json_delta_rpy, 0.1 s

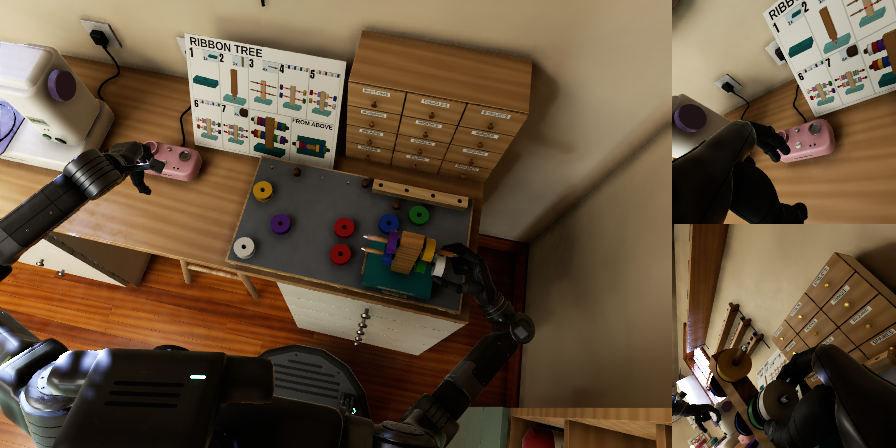R 404 -308 130, 1 99 10, 91 -5 41, 41, tips 15 18 124, 23 75 126, 5 74 125, -10 43 56, -22 41 51. L 477 379 186, 0 0 -100, -95 -33 0, 59, tips 15 -10 124, 24 -84 125, 6 -83 125, -10 -40 66, -21 -39 60. Base. Camera 77 -132 1059, 38 7 -92, 18 -98 0

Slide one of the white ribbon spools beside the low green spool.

{"right": {"position": {"x": 0.1, "y": 2.5, "z": 0.2}, "grip": 0.28}}
